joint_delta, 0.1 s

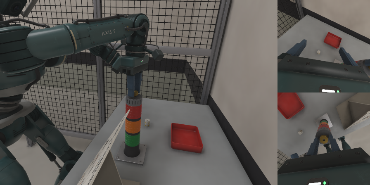R joints 100 5 -83 55 94 -102 -114, 557 -22 1030, 0 0 -100, -27 -96 0, 35. L joints 111 36 -105 119 49 -90 -78, 532 160 1037, 78 25 -58, 30 -95 -1, 110. Torso joints 342. Base. Camera 657 -506 1217, -16 92 -36, 98 19 5

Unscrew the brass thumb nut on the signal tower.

R496499507500492495777500 B500500500
